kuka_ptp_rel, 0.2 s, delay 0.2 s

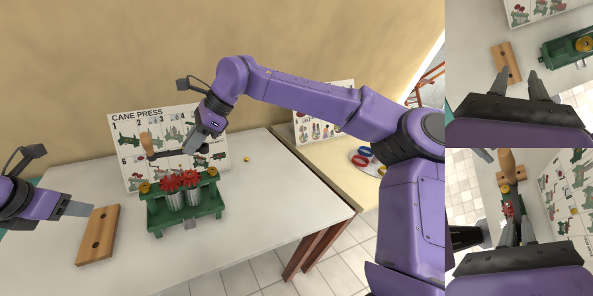R joints 130 41 73 93 116 83 -59, 503 -64 268, 7 57 -82, 99 -12 0, 16. L joints 143 69 60 124 80 85 -1, 467 216 183, 40 -23 -89, -50 -87 0, 42. Torso joints 569. Base. Camera 133 -28 539, 75 -26 -60, -33 -95 0

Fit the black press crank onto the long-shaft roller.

R: PTP_REL {A1 -1.04, A2 -2.98, A3 0.66, A4 -0.33, A5 0.15, A6 -2.36, A7 2.29}
R: GRIP(0.0)
L: PTP_REL {A1 -0.03, A2 -0.14, A3 0.03, A4 -0.04, A5 0.02, A6 -0.03, A7 0.08}
